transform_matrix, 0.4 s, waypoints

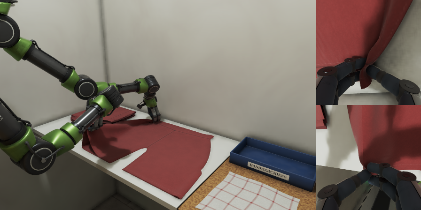R 363 213 113, -25 34 -91, 53 -73 -42, 0, tips 0 -5 141, 12 7 144, -12 5 144. L 710 421 16, 21 -9 -97, -25 96 -14, 0, tips 0 5 140, 12 -9 143, -12 -9 144. Base. Camera 407 -853 588, 23 91 -34, 97 -25 -1
right matrix: 0.807 0.534 -0.253 0.363 0.591 -0.731 0.341 0.213 -0.003 -0.425 -0.905 0.113; gripper: 0.000; thumb: 0.000 -0.005 0.141; index: 0.012 0.007 0.144; middle: -0.012 0.005 0.144
left matrix: -0.947 -0.247 0.206 0.710 -0.270 0.958 -0.092 0.421 -0.175 -0.143 -0.974 0.016; gripper: 0.000; thumb: 0.000 0.005 0.140; index: 0.012 -0.009 0.143; middle: -0.012 -0.009 0.144
base: 0.000 0.000 0.000

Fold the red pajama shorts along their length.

right thumb: 0.000 0.016 0.127; index: 0.012 -0.013 0.134; middle: -0.012 -0.012 0.134
left matrix: -0.947 -0.247 0.207 0.711 -0.270 0.959 -0.092 0.417 -0.176 -0.143 -0.974 0.015; thumb: 0.000 -0.006 0.136; index: 0.012 0.001 0.140; middle: -0.012 0.002 0.140
